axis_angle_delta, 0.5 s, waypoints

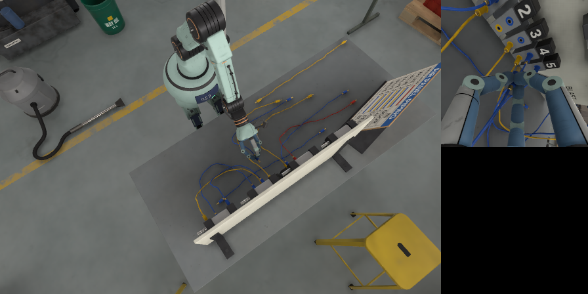R 562 -21 998, 83 -10 -55, 18 -89 43, 5, tips 0 -9 144, 6 3 143, -9 13 146. Base. Camera 844 -285 2083, -35 13 -93, 54 84 -8

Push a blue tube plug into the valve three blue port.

position: 6.8 0.9 -2.8; rotation: 0.05 0.30 0.95 8.0; gripper: 0.0; thumb: 0.0 0.7 -0.4; index: -0.2 -0.2 -0.1; middle: 0.6 -0.7 -0.4
